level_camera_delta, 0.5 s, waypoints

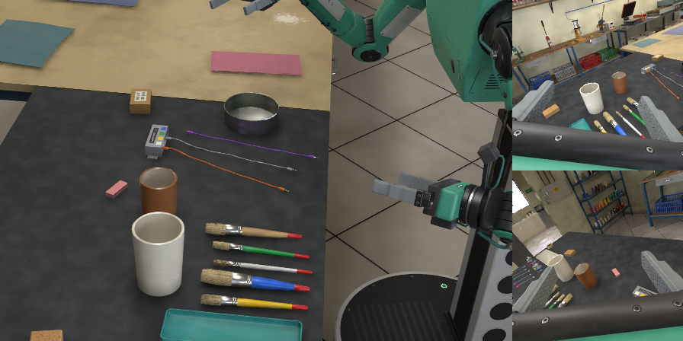R -17 834 1843, -70 14 -70, -67 23 71, 110. L 264 810 1127, -85 10 52, 51 41 76, 110. Camera 2038, 3 58 82, 100 -5 0

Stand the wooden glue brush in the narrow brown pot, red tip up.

R500489500500500500500 L500489500500500500500
